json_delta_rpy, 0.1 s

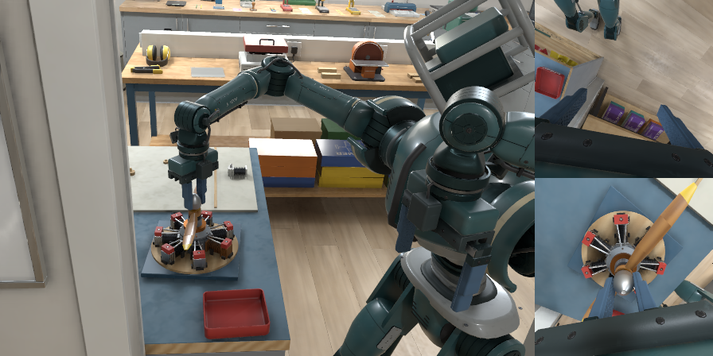R 490 -297 145, -1 1 -100, -87 -49 1, 29. L 307 281 351, 0 0 -100, 0 100 0, 110. Base. Camera 698 673 743, -33 -82 -47, -94 34 6

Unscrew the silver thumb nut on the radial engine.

{"right": {"position": {"x": 0.1, "y": 0.5, "z": 0.1}, "rotation": {"roll": 0.4, "pitch": -0.2, "yaw": 11.8}, "grip": 0.00}}
